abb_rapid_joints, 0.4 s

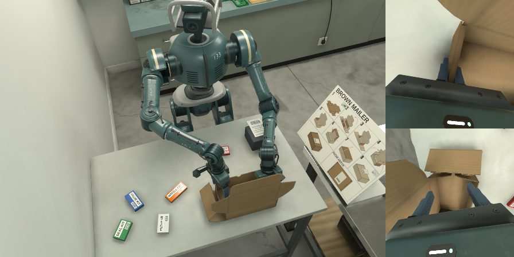R joints 89 16 -96 62 87 -74 -58, 607 -86 147, 17 6 -98, -95 -24 -18, 81. L joints 46 10 -37 64 23 -79 -153, 627 141 26, 38 -1 -93, -1 -100 1, 9. Torso joints 438. Base. Camera 1217 -277 1284, -64 11 -76, 25 96 -8
T_ROB_R: MoveAbsJ [88.5,16.2,-96.4,61.8,87.3,-74.3,-57.6], vmax, fine, tool0;
T_ROB_R: g_MoveTo 80.5;
T_ROB_L: MoveAbsJ [45.9,10.1,-37.2,63.5,22.9,-78.5,-152.7], vmax, fine, tool0;
T_ROB_L: g_MoveTo 9.0;
Set_torso [437.8];
Set_base [0.0,0.0,0.0];

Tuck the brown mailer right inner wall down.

T_ROB_R: MoveAbsJ [87.2,26.0,-95.3,74.1,82.0,-64.1,-68.1], vmax, fine, tool0;
T_ROB_R: g_MoveTo 80.8;
T_ROB_L: MoveAbsJ [45.6,9.4,-37.5,59.5,23.0,-75.7,-153.7], vmax, fine, tool0;
T_ROB_L: g_MoveTo 0.2;
Set_torso [436.3];
Set_base [-0.1,0.0,0.0];
